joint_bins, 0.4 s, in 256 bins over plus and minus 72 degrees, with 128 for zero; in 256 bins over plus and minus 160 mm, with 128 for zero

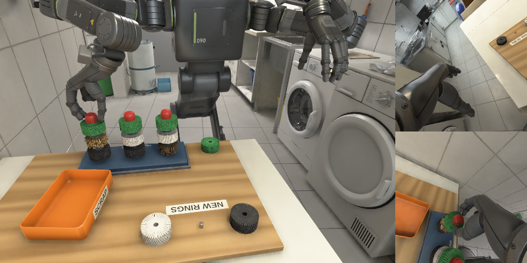R joints 111 53 -115 95 81 -110 150, 453 -409 167, 0 0 -100, -39 -92 0, 37, tips 15 21 124, 23 73 125, 6 73 125, -10 40 66, -22 39 60. L joints 82 47 -58 119 59 -98 60, 481 184 259, 0 0 -100, -100 0 0, 96, tips 15 12 123, 21 -106 124, 4 -106 125, -13 -107 122, -28 -104 102. Torso joints 253. Base. Camera 1025 -252 421, -85 18 -49, 20 98 1

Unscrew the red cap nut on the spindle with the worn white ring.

131 128 125 130 128 130 126 44 128 138 128 128 119 128 128 118 128 128 128 128 128 128 128 129 128 128 128 129 128 128 255 128 128 128 128 128 128 128 128 128 128 128 128 128 128 128 126 128 128 128
